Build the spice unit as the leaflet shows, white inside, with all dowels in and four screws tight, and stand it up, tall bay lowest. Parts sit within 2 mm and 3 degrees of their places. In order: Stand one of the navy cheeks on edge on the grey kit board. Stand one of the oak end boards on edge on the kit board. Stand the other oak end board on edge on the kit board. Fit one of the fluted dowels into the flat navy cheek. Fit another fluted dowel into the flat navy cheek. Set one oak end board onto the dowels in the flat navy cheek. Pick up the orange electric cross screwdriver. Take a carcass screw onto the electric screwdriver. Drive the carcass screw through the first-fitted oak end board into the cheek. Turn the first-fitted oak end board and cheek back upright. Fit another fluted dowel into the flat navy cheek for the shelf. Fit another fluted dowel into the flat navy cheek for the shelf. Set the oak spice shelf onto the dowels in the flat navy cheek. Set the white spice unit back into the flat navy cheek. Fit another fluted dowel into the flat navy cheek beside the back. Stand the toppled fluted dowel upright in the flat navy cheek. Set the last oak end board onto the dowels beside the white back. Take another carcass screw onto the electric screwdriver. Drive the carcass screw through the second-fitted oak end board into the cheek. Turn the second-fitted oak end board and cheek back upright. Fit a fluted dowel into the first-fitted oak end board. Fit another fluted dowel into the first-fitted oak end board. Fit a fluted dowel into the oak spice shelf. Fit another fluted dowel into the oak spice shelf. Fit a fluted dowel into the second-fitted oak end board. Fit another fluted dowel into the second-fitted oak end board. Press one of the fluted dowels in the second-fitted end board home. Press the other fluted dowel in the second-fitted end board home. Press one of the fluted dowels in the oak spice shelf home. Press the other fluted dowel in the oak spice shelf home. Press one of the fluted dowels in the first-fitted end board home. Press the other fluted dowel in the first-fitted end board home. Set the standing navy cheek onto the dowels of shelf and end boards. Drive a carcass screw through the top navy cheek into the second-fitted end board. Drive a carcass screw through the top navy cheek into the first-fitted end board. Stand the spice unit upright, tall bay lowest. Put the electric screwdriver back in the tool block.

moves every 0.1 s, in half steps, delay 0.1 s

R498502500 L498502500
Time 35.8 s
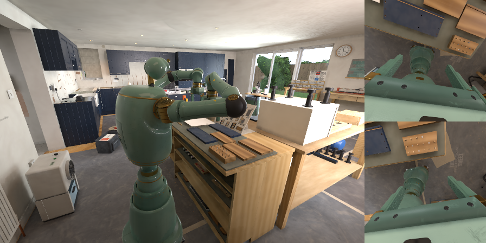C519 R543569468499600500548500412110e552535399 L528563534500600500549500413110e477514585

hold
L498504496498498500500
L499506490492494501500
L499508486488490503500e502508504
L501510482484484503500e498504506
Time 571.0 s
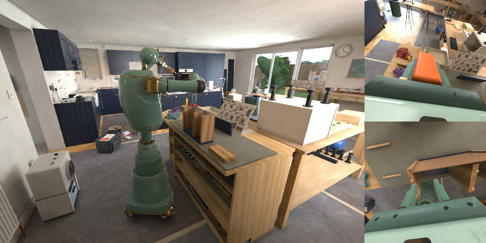C519 R529570593500600500548500412042e532528522 L469499726578548539544502410042e375524698

R557504382498480500500
R557504382498480500500
R559504382498480502500
R559502382498480502500e472514410
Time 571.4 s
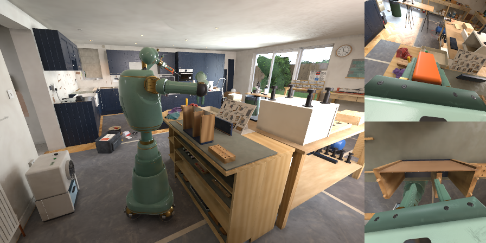C519 R541569568500600500560500420046e530530498 L469499726578548539544502410042e375524698

R557504382498480500500
R558504384500480500500
R558504384500480500500
R559506382498480500500
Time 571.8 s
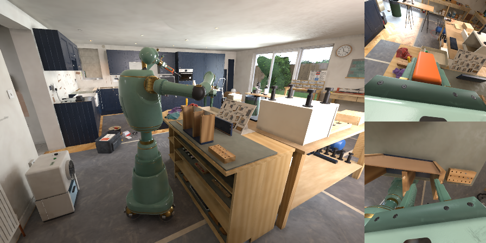C519 R554569542499600500572501430046e523533480 L469499726578548539544502410042e375524698

R556514388498480500500
R554526394498480500500e472520464
R551546401498482498500
R551562407500484498500
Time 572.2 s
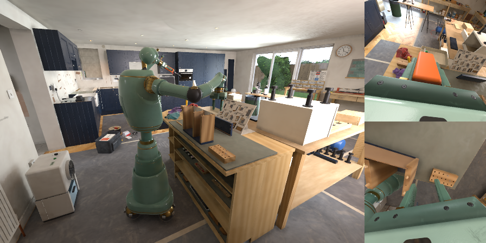C519 R566571518499600500582501442046e517535469 L469499726578548539544502410042e375524698

R550568411500484500500
R550572413498484500500
R548572417498484498500
R543566425500486498500
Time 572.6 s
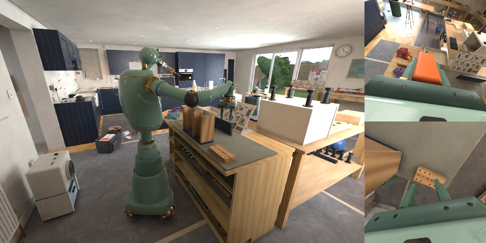C519 R577585498498600499588501453046e514541467 L469499726578548539544502410042e375524698

R532550444500488498500
R521536461498492498500
R509520483
hold
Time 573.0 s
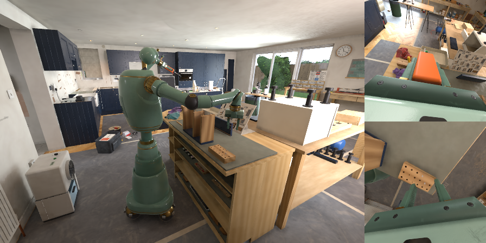C519 R584595485499600499592501461046e514545469 L469499726578548539544502410042e375524698

R500504500
hold
hold
B499499506
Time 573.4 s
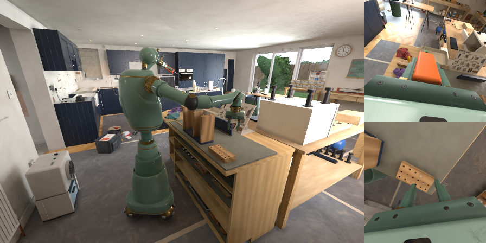C519 R584596484499600499592500461046e514545469 L469499726578548539544502410042e375524698

B497497516
B494495527
B492493537
B490492547
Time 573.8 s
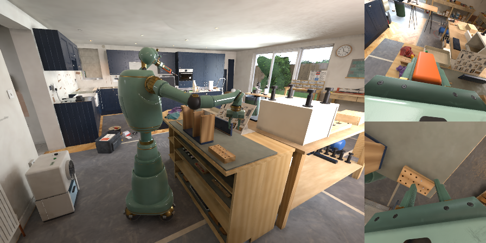C519 R588596492499600499594500467046e518545472 L458499726576548544549502413042e368524694

B488490556
B487488563
B486487570
B485486575
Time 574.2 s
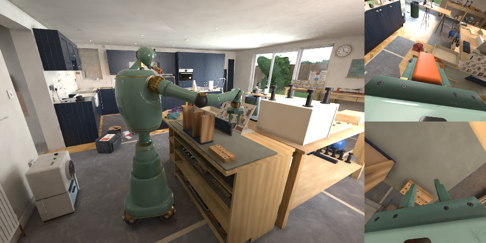C519 R596596517500600499599500484046e529545484 L426499724567548557564502423042e346524678

B484486576
B484486577
B484485578
B484485576
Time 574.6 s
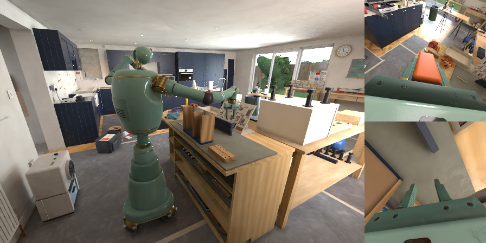C519 R599596550500600499600500507046e542545502 L386499713552548570580502440042e319524649

B485487572
B486488566
B488489559
B490491550
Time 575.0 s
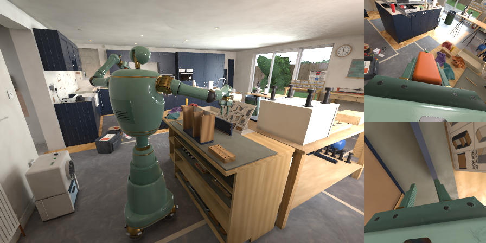C519 R595596580500600499596500528046e550545523 L353499694536548580591502458042e300524617

B491493541
B493494531
B496496519
B498499509
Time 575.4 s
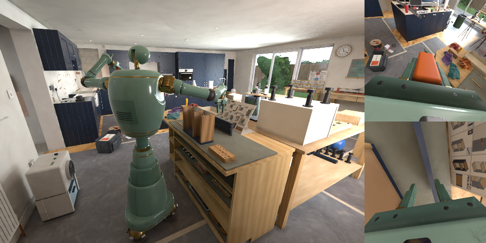C519 R591596596500600499592500539046e552545535 L337499682527548583595502469042e292524596

hold
hold
hold
hold
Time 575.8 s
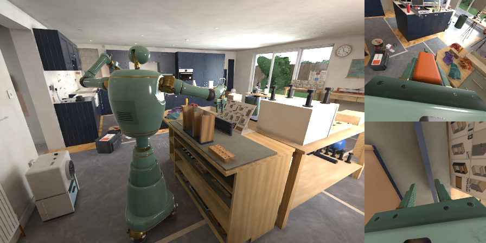C519 R590596597500600499592500540046e553545537 L336499681526548584595502469042e291524593

hold
hold
hold
R500502500 L500500498
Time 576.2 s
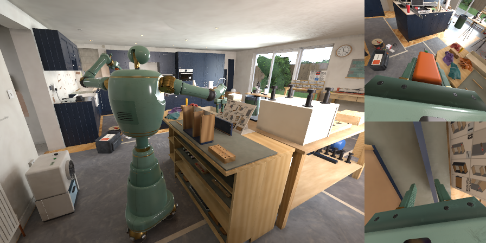C519 R590596597500600499592500540046e553545536 L336499681526548584595502469042e291524593

Re504482496
R500502498e508470495
Re508470495
Re506472494
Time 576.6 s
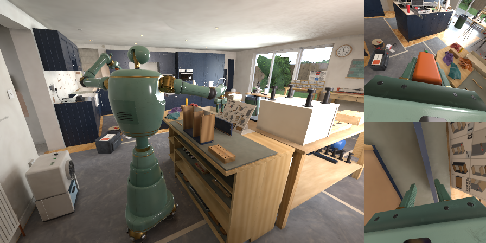C519 R590595597501600498592500540046e553542536 L336499681526548584595502469042e291524593

Re506474498
Re504474498
Re504474500
Re502476498
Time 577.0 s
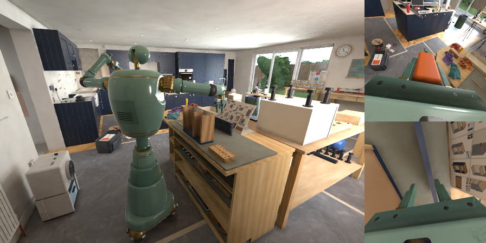C519 R590596597500600499592500540046e555536535 L336499681526548584595502469042e291524593

Re502478500
hold
hold
hold
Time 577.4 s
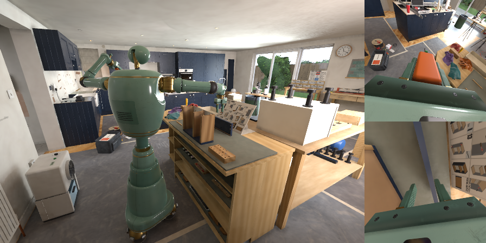C519 R590596597500600499592500540046e555531535 L336499681526548584595502469042e291524593

R502514502
R504526504
R507544511500498500500
R509558515502496500500
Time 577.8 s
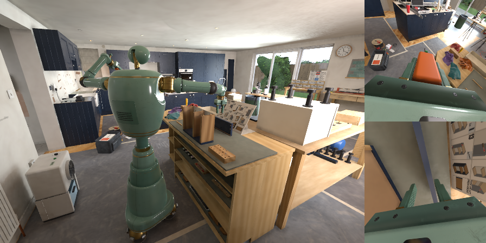C519 R591599598500600499592500540046e555533537 L336499681526548584595502469042e291524593

R509570515
R507576513
R504576506
R502572502
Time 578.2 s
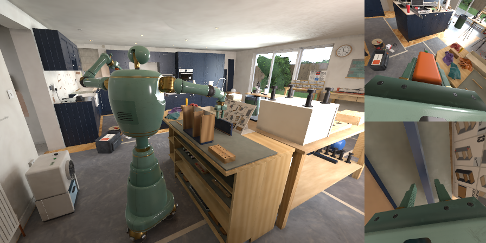C519 R592614601500600499591501542046e552539544 L336499681526548584595502469042e291524593

R502554500
R500538500
R500520500
hold
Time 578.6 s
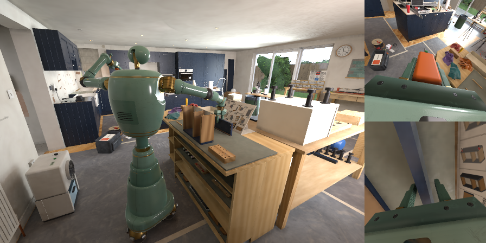C519 R593624601500600499591500542046e549545549 L336499681526548584595502469042e291524593

hold
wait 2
R500510498502498500500
R500518498
R500530498
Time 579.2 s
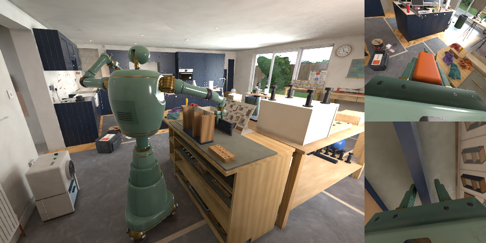C519 R593625601500600500591500542046e549546549 L336499681526548584595502469042e291524593

R500536498
R500532498
R500522500
R500512500
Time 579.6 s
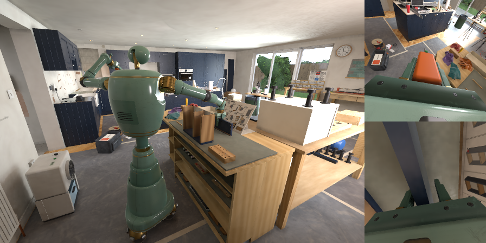C519 R593631601500600500591500542046e547549552 L336499681526548584595502469042e291524593

R500506498
hold
hold
hold
R500502500500500500460
